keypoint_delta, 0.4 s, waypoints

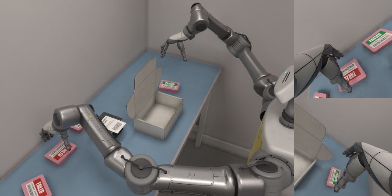R 141 631 1162, 0 100 0, -90 0 44, 104, tips 9 -10 133, 25 112 135, 7 113 135, -11 113 131. L -376 811 736, 0 100 0, 86 0 -51, 101, tips 9 7 134, 25 -110 136, 6 -111 135, -11 -110 131. Base. Camera 884, 0 61 79, 100 0 0

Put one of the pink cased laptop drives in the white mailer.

R499500500501500499501500499 L500553497483501511518501490t500482502i500509502m500506500r500501500 B500500500
